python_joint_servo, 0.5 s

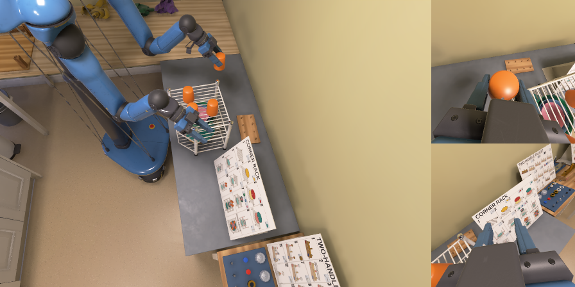R joints 20 9 132 0 -81 0, 564 -393 1208, 81 -30 -50, -34 -94 0, 44. L joints -22 20 120 -11 -96 9, 598 50 1179, 70 -9 -71, -13 -99 -1, 52. Torso joints 783. Base. Camera 570 -815 1997, 4 44 -90, 100 6 7
right.servo_j([0.352, 0.160, 2.307, 0.002, -1.420, -0.002])
right.gripper.move(0.044)
left.servo_j([-0.385, 0.344, 2.099, -0.184, -1.673, 0.160])
left.gripper.move(0.052)
torso.move(0.783)
base.move(0.000, 0.000, 0.000)

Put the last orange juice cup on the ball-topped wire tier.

left.servo_j([-0.637, 0.411, 2.036, -0.294, -1.703, 0.255])
left.gripper.move(0.042)
